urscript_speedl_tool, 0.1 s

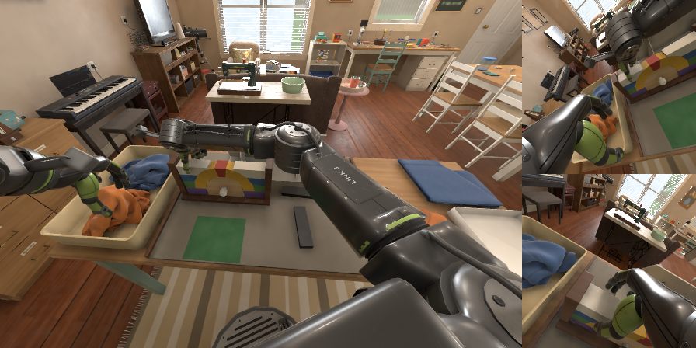R -253 424 479, -18 98 2, 7 -1 100, 62, tips 15 8 125, 24 86 126, 6 86 126, -10 41 65, -22 39 58. L -325 311 238, -1 100 0, 15 0 -99, 62, tips 14 -8 124, 24 -85 125, 6 -85 125, -10 -40 66, -21 -39 60. Base. Head -20 45. Camera 1386, 0 71 71, 100 0 0

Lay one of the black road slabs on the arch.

speedl(in_tool([-0.080, -0.012, -0.160, 0.00, 0.00, 0.00]), a=5) # right
rq_move(90) # right
set_thumb([0.000, 0.000, 0.000]) # right
set_index([0.000, 0.000, 0.000]) # right
set_middle([0.000, 0.000, 0.000]) # right
set_ring([0.000, 0.000, 0.000]) # right
set_little([0.000, 0.000, 0.000]) # right
speedl(in_tool([0.000, 0.000, 0.000, 0.00, 0.00, 0.00]), a=5) # left
rq_move(90) # left
set_thumb([0.000, 0.000, 0.000]) # left
set_index([0.000, 0.000, 0.000]) # left
set_middle([0.000, 0.000, 0.000]) # left
set_ring([0.000, 0.000, 0.000]) # left
set_little([0.000, 0.000, 0.000]) # left
set_base([0.000, 0.000, 0.00])
set_head([0.00, 0.00])
